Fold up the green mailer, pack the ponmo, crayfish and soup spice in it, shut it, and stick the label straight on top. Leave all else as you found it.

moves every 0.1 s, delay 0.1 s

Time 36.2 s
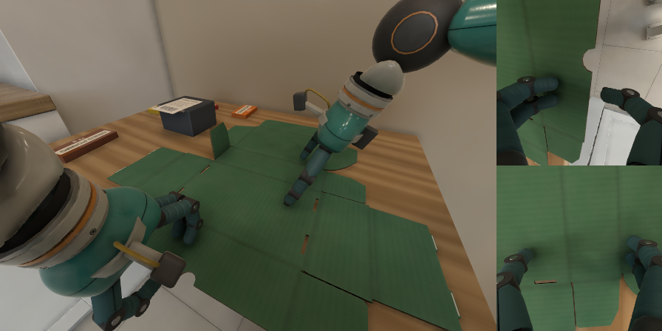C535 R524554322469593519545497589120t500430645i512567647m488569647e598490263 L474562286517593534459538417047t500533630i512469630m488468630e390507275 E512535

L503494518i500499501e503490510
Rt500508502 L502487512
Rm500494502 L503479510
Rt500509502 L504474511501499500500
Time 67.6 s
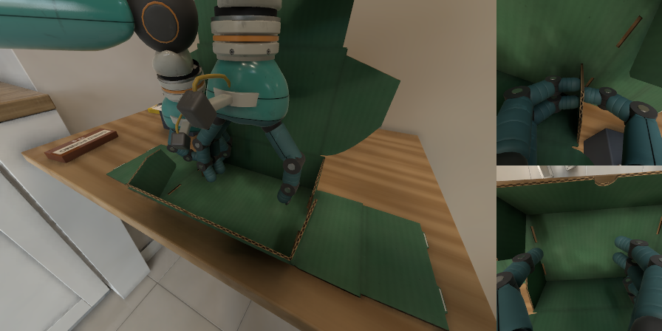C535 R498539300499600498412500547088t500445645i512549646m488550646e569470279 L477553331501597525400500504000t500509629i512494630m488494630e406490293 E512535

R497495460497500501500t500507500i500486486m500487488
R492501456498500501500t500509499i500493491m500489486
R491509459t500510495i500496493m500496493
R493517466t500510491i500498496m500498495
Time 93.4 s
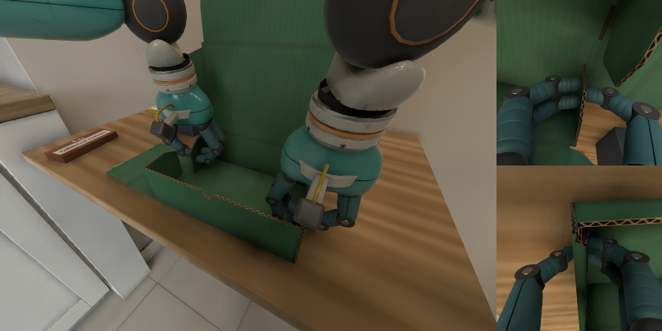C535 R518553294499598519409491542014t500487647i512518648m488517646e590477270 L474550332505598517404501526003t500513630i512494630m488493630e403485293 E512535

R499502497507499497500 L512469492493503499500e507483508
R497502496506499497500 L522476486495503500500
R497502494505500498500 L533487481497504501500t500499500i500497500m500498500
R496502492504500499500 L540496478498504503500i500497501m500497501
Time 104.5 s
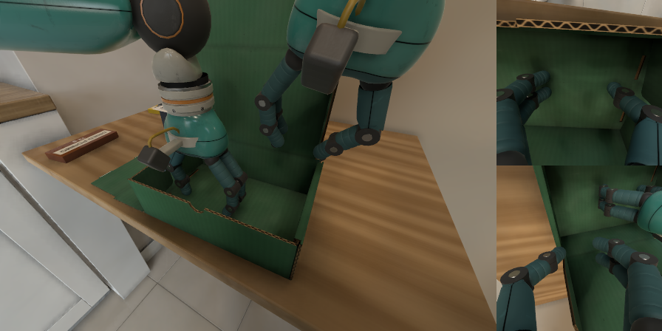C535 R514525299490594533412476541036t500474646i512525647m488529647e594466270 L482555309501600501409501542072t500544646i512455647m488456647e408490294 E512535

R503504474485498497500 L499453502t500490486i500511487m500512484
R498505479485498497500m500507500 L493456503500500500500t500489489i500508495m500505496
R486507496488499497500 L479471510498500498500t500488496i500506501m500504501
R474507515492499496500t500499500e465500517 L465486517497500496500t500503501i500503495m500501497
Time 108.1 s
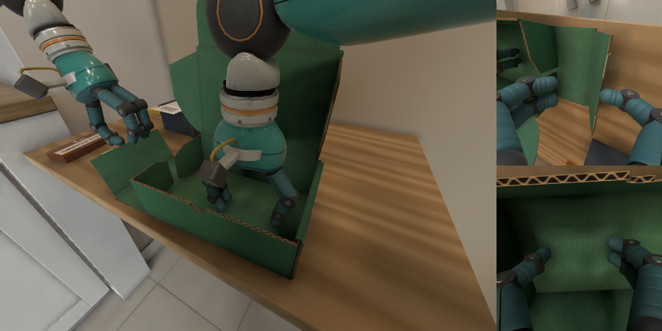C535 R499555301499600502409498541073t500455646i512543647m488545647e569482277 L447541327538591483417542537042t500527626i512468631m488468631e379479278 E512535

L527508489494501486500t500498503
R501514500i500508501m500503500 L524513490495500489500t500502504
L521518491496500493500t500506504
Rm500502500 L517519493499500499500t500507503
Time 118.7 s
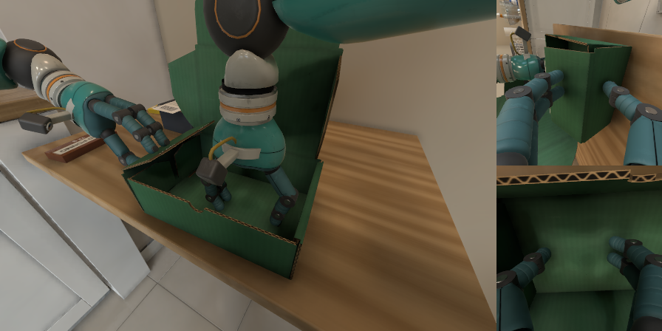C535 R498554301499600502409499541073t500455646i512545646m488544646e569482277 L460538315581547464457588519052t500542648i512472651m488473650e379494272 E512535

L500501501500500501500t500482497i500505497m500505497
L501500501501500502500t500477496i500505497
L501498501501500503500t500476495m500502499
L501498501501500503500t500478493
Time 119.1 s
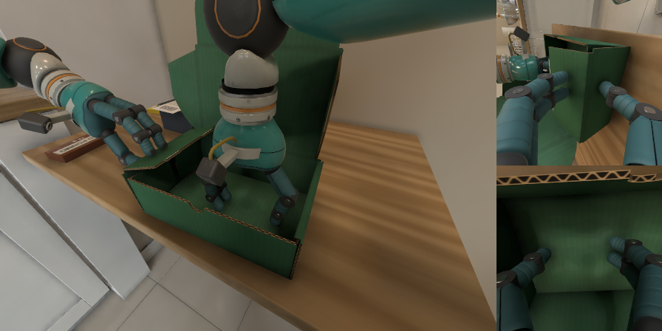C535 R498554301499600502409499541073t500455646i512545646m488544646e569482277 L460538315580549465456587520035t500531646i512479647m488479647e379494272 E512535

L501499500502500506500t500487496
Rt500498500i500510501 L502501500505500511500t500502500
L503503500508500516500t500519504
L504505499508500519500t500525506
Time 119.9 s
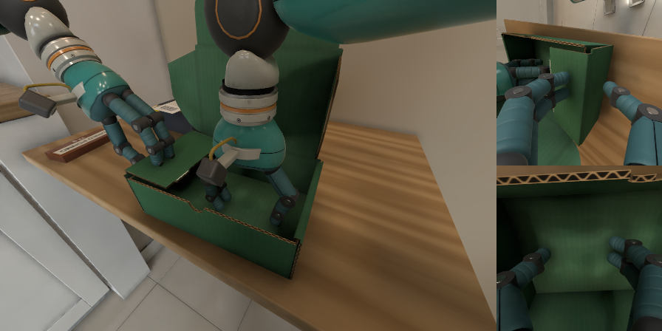C535 R498554301499600502409498541073t500454645i512545646m488544646e569482277 L462540314553581476426558533044t500541647i512480646m488480647e378483276 E512535

L507508498509501519500m500501499e515491517
L506509498508500520500t500494500
Rt500499501 L504513498508500520500t500495500i500502501m500502501
L504514498508500518500t500496500i500504501m500504502
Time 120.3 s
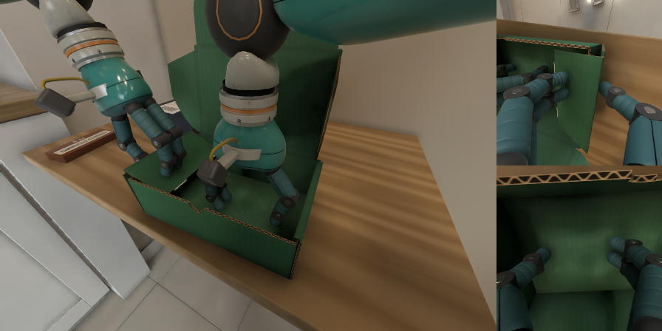C535 R498555301499600502409498541073t500455645i512545646m488544646e569482277 L465543313527596488413530539036t500533646i512479646m488479646e385479283 E512535

L502513499508499511500t500499500i500504501
L498513501507499502500i500504500m500503502
L495512503506499497500t500501500i500502499m500501501
Ri500509501 L494511503505500497500
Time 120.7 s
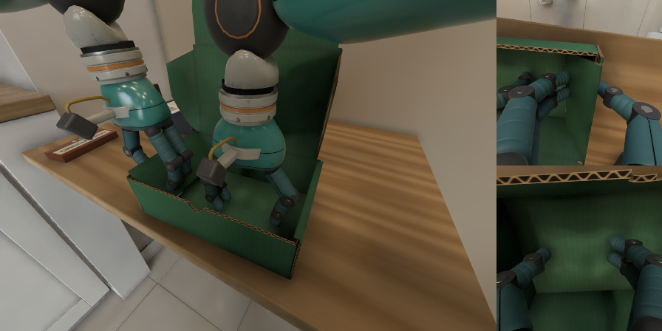C535 R498554301499600502409498541073t500455645i512545646m488544646e569482277 L465548312511599500409510541030t500530646i512482648m488482648e389480287 E512535

L493511503505500498500i500498499m500498498
L493512504505499500500i500497499m500494498
Rt500498501 L493510504504499500500m500493498
Li500503499m500496498
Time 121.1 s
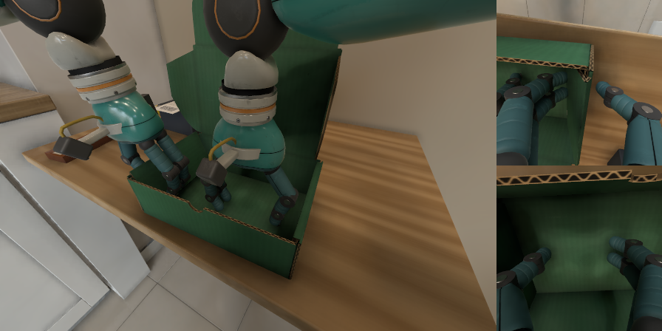C535 R498555301499600502409499541073t500455645i512545646m488544646e569482277 L464551313515599509409510541035t500530646i512477647m488478647e386481284 E512535

L497504502501500501500i500509498m500503497
Li500513498m500510498
Lm500511500
Ri500508501 Li500511499m500508502
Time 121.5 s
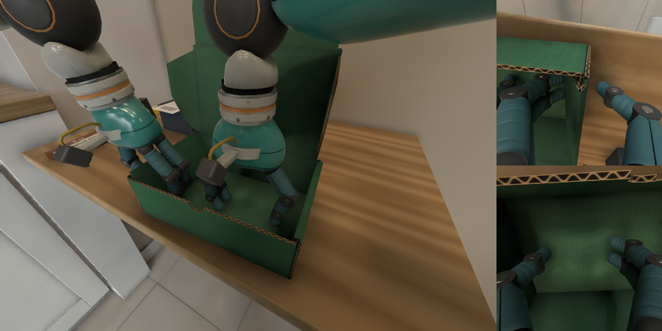C535 R498554301499600502409499541073t500455646i512545646m488544646e569482277 L463552313515598511409509541036t500530646i512477646m488477645e385482283 E512535

Li500511500m500507502
Li500511499m500508501
Li500511498m500508500
Lt500492500i500505498m500503499
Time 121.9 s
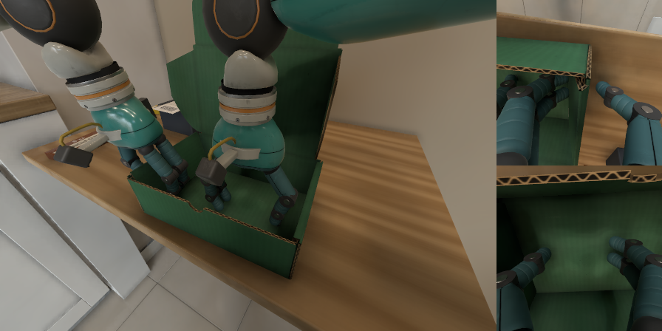C535 R498554301499600502409499541073t500455646i512545646m488544646e569482277 L463552313515598511409509541032t500530646i512481648m488481648e385482283 E512535

Lt500486500m500503498
Lt500486500i500516494m500517494
Rt500498500i500508502 Lt500486499m500517494
Lt500487498
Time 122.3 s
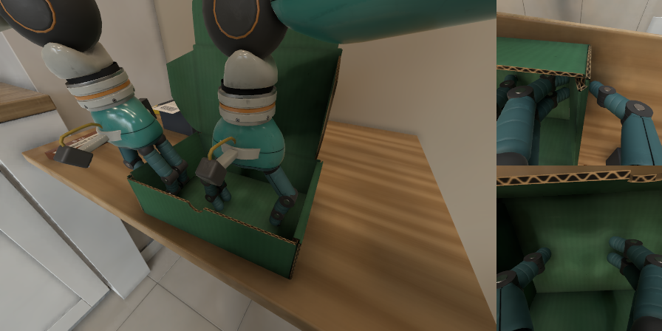C535 R498554301499600502409499541073t500455646i512545646m488544646e569482277 L463552313515598511409509541019t500519646i512482647m488483648e385482283 E512535

Ri500507502 Lt500484496m500513495
Rt500498500 Lt500482494
hold
hold
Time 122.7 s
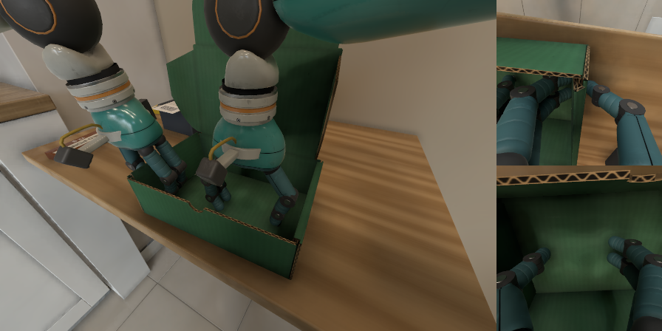C535 R498554301499600502409498541073t500454645i512544647m488544646e569482277 L463553314514598511409508541011t500513646i512485647m488485647e385482283 E512535

hold
hold
R502492499t500506494i500495491m500492490e499490502 L499502501502500498500
R501470500t500511489i500489484m500488484 L499502500505500497500
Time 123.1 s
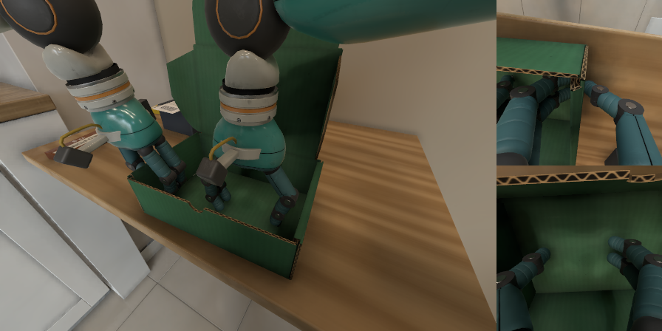C535 R498554301498600502409498541073t500454645i512544647m488544646e569482277 L463553314514598511409508541011t500512646i512485647m488485647e385482283 E512535

R496456506t500513485m500489486 L499502499507500497500
R493461511t500510489i500489491m500490492 L500503498506500497500
R485477524501500498500t500506494i500489497m500489498 L500503498505500497500
R477491537t500503498i500489499m500488499 L500503499504500497500
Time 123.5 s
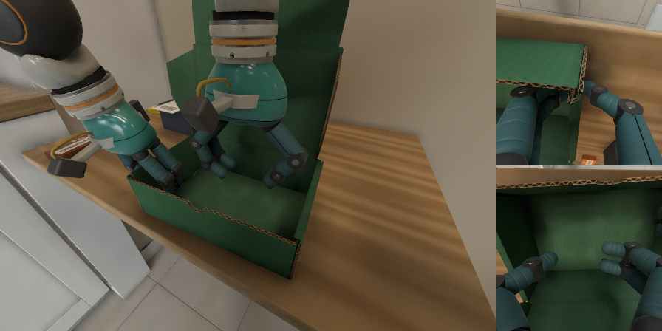C535 R497538305501600502409500541044t500469630i512530631m488528631e565471279 L462553314518596521410508542009t500512646i512485646m488485647e381482279 E512535

R473498542501500498500t500503500i500488500m500488500 L500504499504500497500
R472500541t500506501i500488500m500488500 L500504499504500498500
R470502533t500511500i500490500m500495500
R467504525501500500500t500512500i500495500m500495500 L500504499501500499500
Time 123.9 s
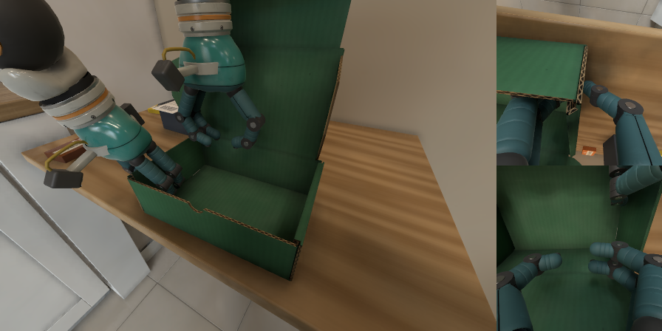C535 R486537320503600503409502541027t500473630i512518631m488516631e549471280 L462553313521594527410508542009t500511646i512486646m488485647e380482277 E512535

R473505516t500510500i500497500
R486503507t500499499i500498499m500498499
Rt500503496i500492497m500493497
Rt500504500i500499500m500499500
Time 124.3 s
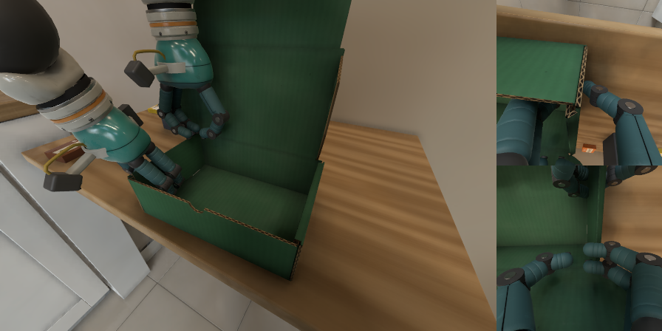C535 R476538327504600504409502541012t500483629i512512630m488511630e530472276 L462553313522594528410508542008t500511646i512486646m488486647e380482277 E512535

Rt500505499i500497499m500497499
Rt500501502i500503502m500503502
Rt500501501i500502501
R500502500
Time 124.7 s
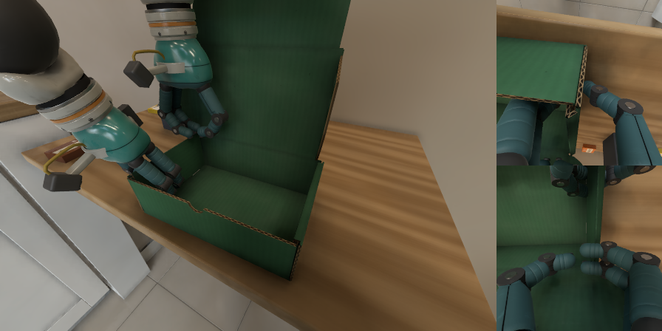C535 R476538327503600504409501541006t500487629i512510630m488510630e530472276 L462553313522594528410508542008t500511646i512486646m488486647e380482277 E512535

R500503499m500501500
R499502499
hold
hold
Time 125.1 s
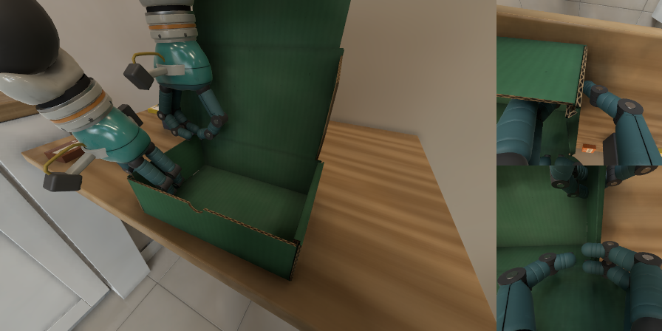C535 R476538327503600504409501541007t500488629i512511631m488511630e530472276 L462553313522594528410508542008t500511646i512486646m488486647e380482277 E512535

R501507501
R502513501500501500500
R503513500 L500504500
R504512499 L501505499
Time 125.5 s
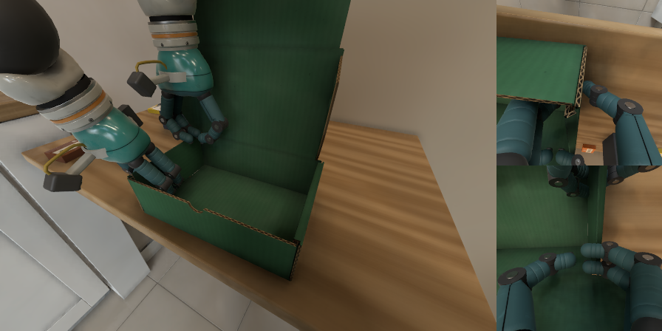C535 R476540328503600504409501542006t500488629i512510629m488511630e530473276 L462554314521594528410508542006t500510646i512487646m488487647e380482277 E512535

R505514499i500502502m500501501 L501505499
R506516498i500502503 L501505499
R507519498i500503504 L502506499
R507520498i500503505m500501503
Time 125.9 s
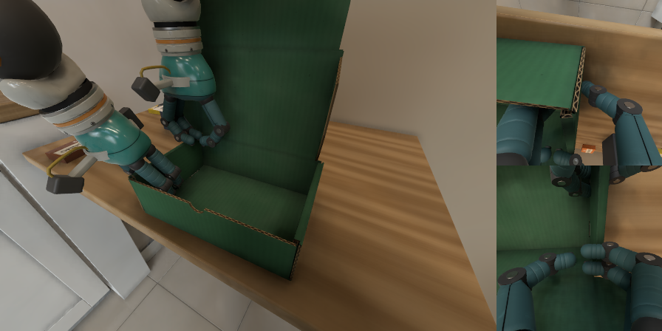C535 R476542328501600505409499542006t500488629i512510627m488511629e532474277 L462554314522593528410508542004t500509645i512488645m488488647e380483277 E512535

Ri500503506
R506519498i500503507m500501504
Ri500504508m500502505
hold
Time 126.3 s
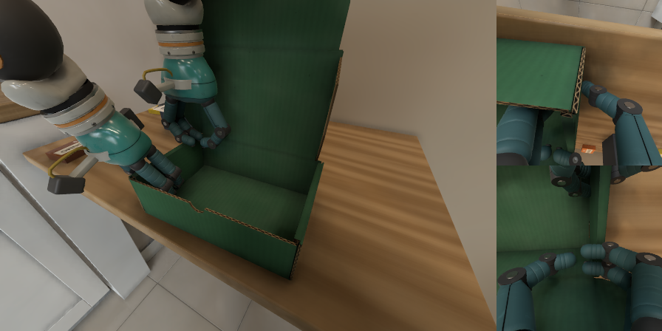C535 R476542328500600506409498542006t500488629i512510627m488510628e533475277 L462555314522593528410508542004t500509645i512489645m488488647e380483277 E512535

R507516498t500495500i500511508m500508505
R510502496t500486501i500520508m500517504e504495502 L501502499
R515488494t500479502i500531508m500527505 L500500499
R526485487t500480507i500544513m500537512
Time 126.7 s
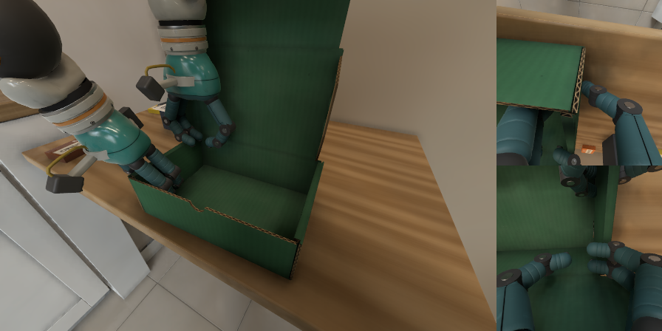C535 R480540326502600504409500542034t500475631i512527635m488525633e538472278 L462554313522594528410508542004t500509645i512488645m488488647e379482277 E512535

R536489478t500480514i500526511m500519512 L501500499
R536496467i500504506m500505508
R528499459498500501500t500493508i500493503m500498504
R522500454497500502500i500493501e542499496
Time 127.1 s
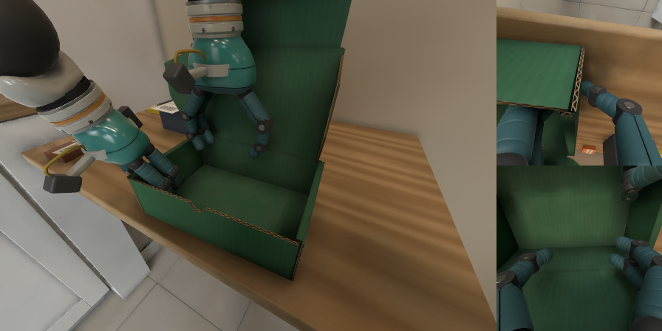C535 R492536315503600505409500542074t500456644i512549645m488545645e555471280 L462554313522594528410508542004t500509645i512488646m488487647e379483277 E512535

R518501455i500497501m500500501
R510502471498500501500t500499500
R503502490t500499500
hold
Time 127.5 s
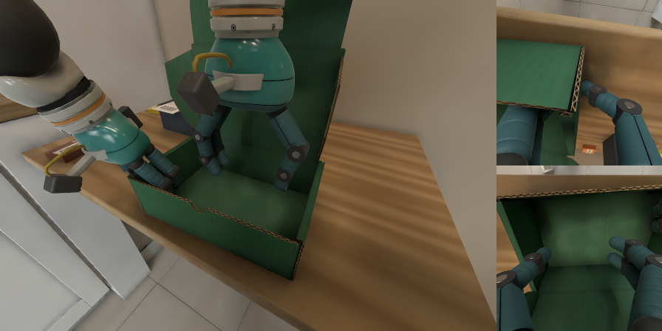C535 R499537300500600503409499542073t500455646i512545646m488545646e570471278 L462554313522594528410508542004t500509645i512488646m488487647e379483277 E512535

hold
hold
hold
L500501498
hold
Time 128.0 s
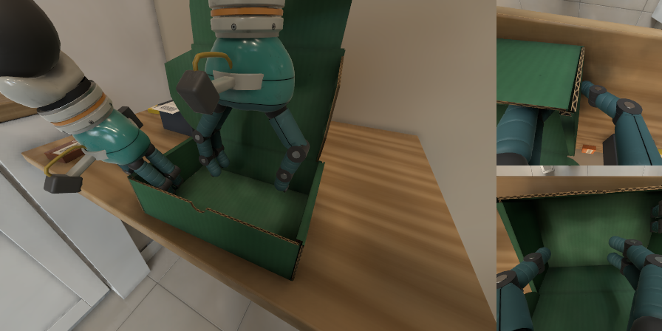C535 R499537300500600502409500542073t500454646i512545646m488545646e570471278 L462554313522594528410508542004t500509645i512488646m488487647e379483277 E512535

hold
hold
B501501498
B502505492
R500501500 B504510483
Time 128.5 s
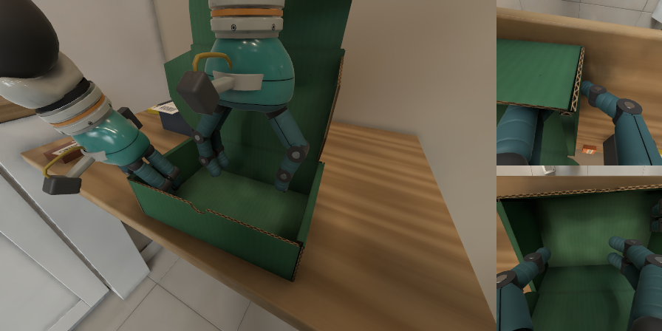C535 R499537300500600502409499542073t500454646i512545646m488545646e570471278 L462554313522594528410508542004t500509645i512488646m488487647e379483276 E512535

B507516474
B509520467
B511524460
B514528453
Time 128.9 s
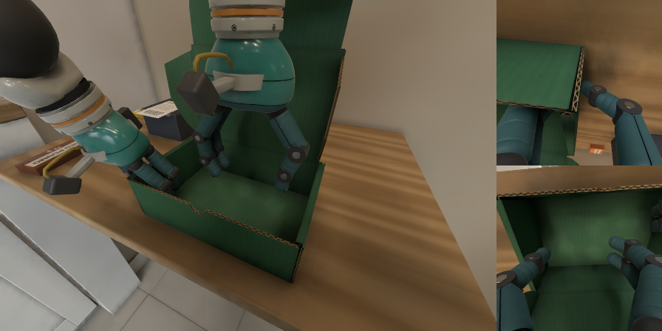C535 R499537300500600502409499542073t500454646i512545646m488545646e570471278 L462554313522594528410508542004t500509645i512488646m488487647e379483277 E512535

L500500500 B515531448
B516533445
B517534443
B517535441
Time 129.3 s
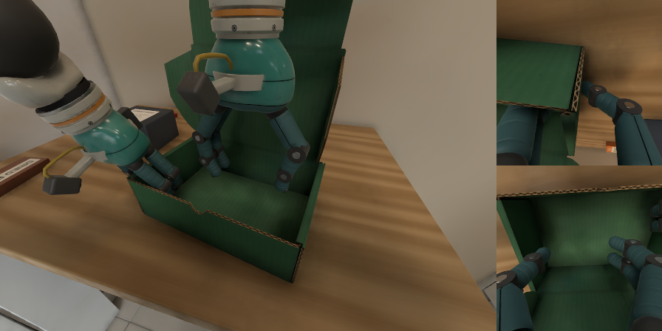C535 R499537300500600502409499542073t500454646i512545646m488545646e571471278 L462554313522594528410508542004t500509645i512488646m488487647e380483277 E512535

B517534441
B517533443
B516532446
B514530449
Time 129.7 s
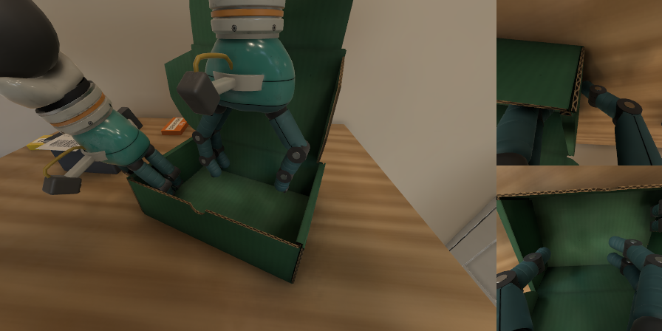C535 R499537300500600502409499542073t500454646i512545646m488545646e571471278 L462554313522594527410508542004t500509645i512488646m488487647e380483276 E512535

B513527454
B511523461
B509518469
B506514477
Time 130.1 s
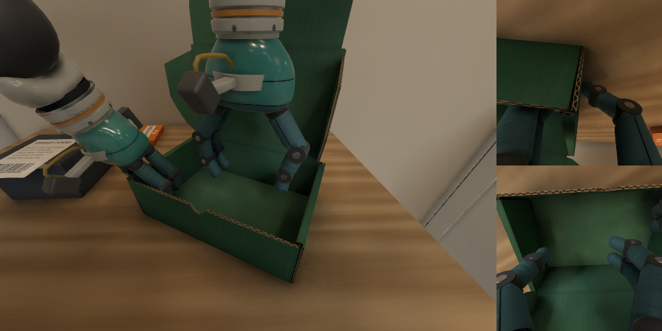C535 R499537300500600502409500542073t500454646i512545646m488545646e571471278 L462554313522594527410509542004t500509645i512488646m488487647e380483276 E512535

B504509485
hold
hold
hold
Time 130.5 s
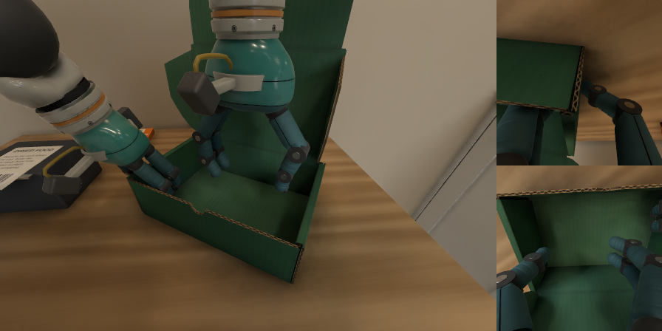C535 R499537300500600502409500542073t500454646i512545646m488545646e571471278 L462554313522594527410508542004t500509645i512488646m488487647e379483276 E512535

hold
hold
Lt500502499i500494500m500494500
Lt500510499i500492499m500493499
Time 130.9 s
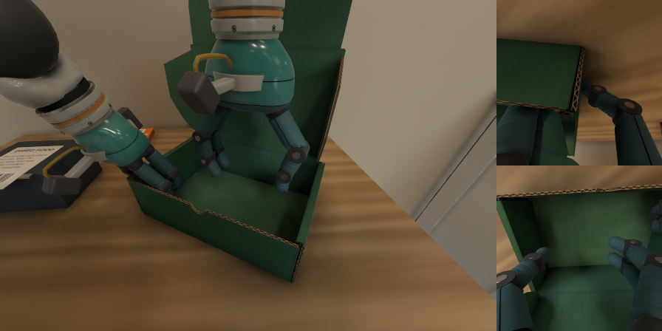C535 R499537300500600502409500542073t500454646i512545646m488545646e571471278 L462554313522594527410508542005t500509645i512487646m488486647e379483276 E512535

Lt500508497i500493498m500493498
Lt500509498i500491499m500491499
Lt500511501i500493501m500493501
Lt500509503
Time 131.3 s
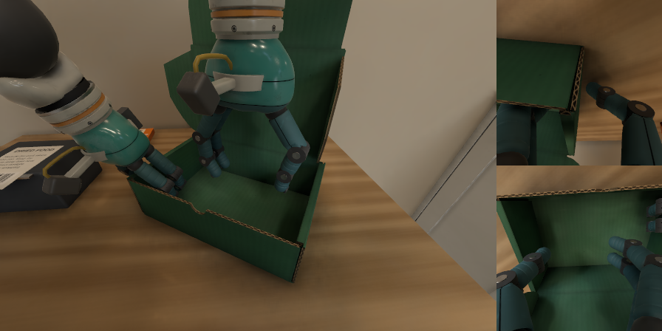C535 R499537300500600502409500542073t500454646i512545646m488545646e570471278 L462554313522594528410509542023t500519642i512478644m488478645e379483276 E512535

Li500498502m500499501
Lt500501501i500500501
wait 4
L500499500
hold
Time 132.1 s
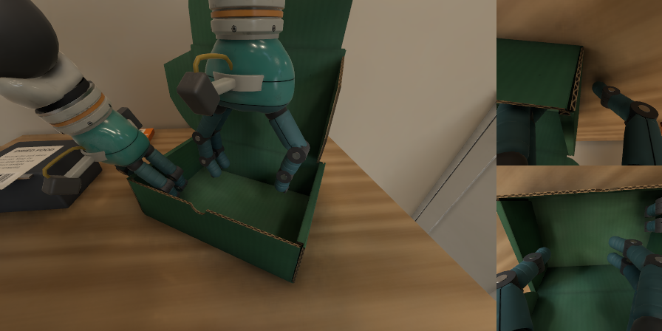C535 R499537300500600502409500542073t500454646i512545646m488545646e570471278 L462554313522594527410509542033t500525645i512475646m488476647e379483276 E512535

hold
hold
R500507500 L500480502498500501500
R500515499 L500461503495500502500
R500517499 L500460503494500502500
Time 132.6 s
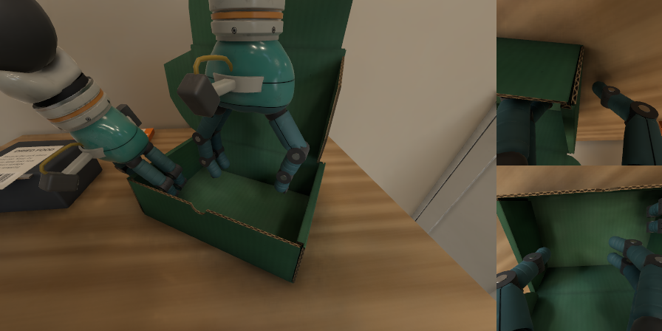C535 R499538300500600502409500542073t500454646i512545646m488545646e570472278 L462551313521594526410509542032t500525645i512475646m488476647e379481277 E512535

R500515499 L499469503494501502500
R500513500 L496475505493501502500
R500513500 L493477509493500502500
R500513500 L486482522492501502500
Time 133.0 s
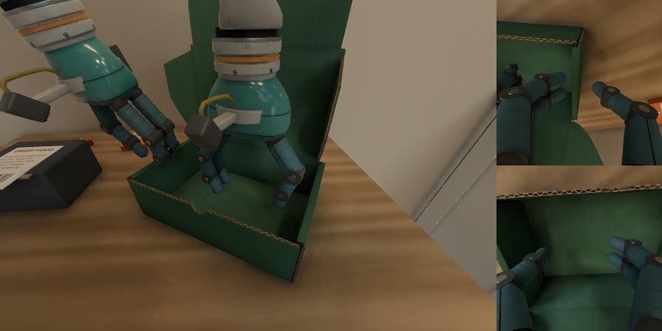C535 R499545300500600502409500542073t500454646i512545646m488545646e570477278 L461534315519597516410510542032t500525645i512476646m488476647e380470280 E512535

R501511500 L478488535491501501500
R500511500 L473491542490501501500
R500511500 L473492544491502501500
R500510500 L477493545492502501500
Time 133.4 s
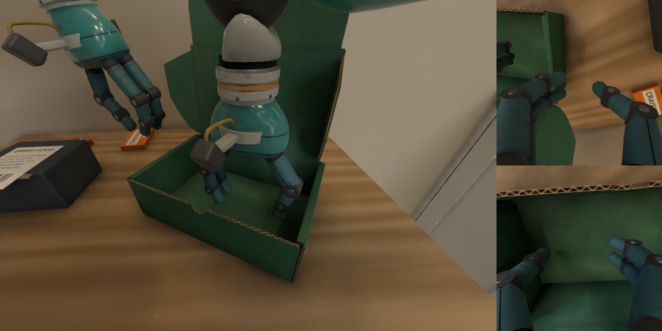C535 R499551300500600502409500542073t500454646i512545646m488545646e570480277 L451529330517599501410515542032t500525645i512476646m488476647e383469283 E512535

R500509501 L484494545493501502500
R500510500 L497495544
R500510500 L510497543499500501500
R500509500 L518498540
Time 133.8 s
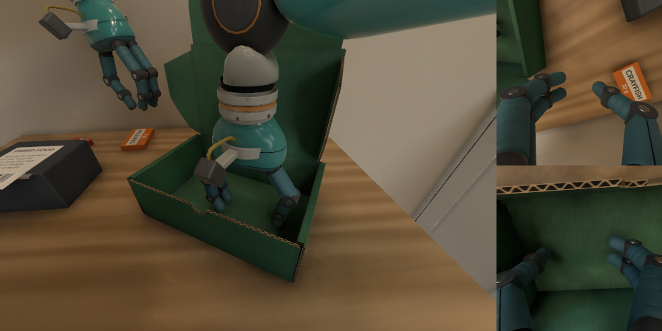C535 R499554300500600502409500542073t500454646i512545646m488545646e569481277 L446526346516598492411518542032t500525645i512476646m488476647e393470290 E512535

R501511499499500499500 L521498533500500501500
R502511499t500501500 L524499516499500502500
R502511499 L527499499497500503500e522496509
Rm500501501 L527498490496500503500e516496506
